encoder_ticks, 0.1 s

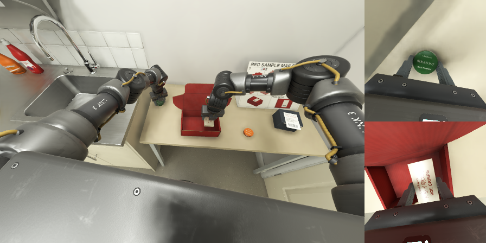R joints 89 9 -112 92 -65 -14 -15, 543 -69 109, 22 3 -98, 13 -99 0, 54. L joints 75 6 -127 25 -54 16 -18, 692 284 14, 14 11 -98, 62 -79 0, 57. Torso joints 795. Base. Camera 119 12 697, 53 10 -84, 18 -98 0
3058,2146,770,3098,1313,1884,1882,54,2906,2111,607,2337,1431,2232,1838,57,795,0,0,2048

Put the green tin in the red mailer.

3011,2079,761,3009,1338,1875,1861,53,2906,2109,605,2334,1431,2234,1838,55,795,0,0,2048
